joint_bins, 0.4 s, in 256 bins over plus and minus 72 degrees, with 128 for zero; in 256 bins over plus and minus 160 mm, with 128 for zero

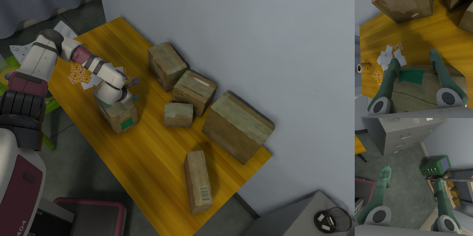R joints 45 135 130 -66 78 34, 299 -300 531, 63 -26 -73, 1 -94 35, 100. L joints -28 81 119 -150 79 80, 246 535 148, 16 63 -76, 77 -57 -30, 70. Torso joints 783. Camera 435 -90 1025, 3 50 -86, 100 6 7

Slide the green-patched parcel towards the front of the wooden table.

128 128 128 128 128 128 255 122 128 138 124 133 136 179 128
